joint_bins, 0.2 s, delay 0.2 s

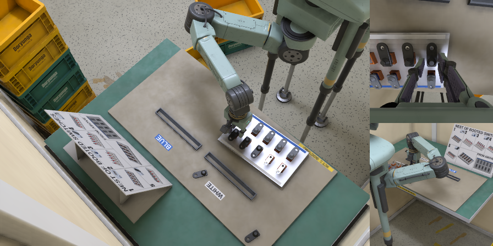R joints 63 103 -76 129 -71 92 67, 582 27 58, 0 1 -100, 2 -100 -1, 31. Torso joints 619. Base. Camera 1084 375 1376, -27 -35 -90, -68 73 -8

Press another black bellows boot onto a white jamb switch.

128 128 129 128 129 129 128 67 128 128 128 128
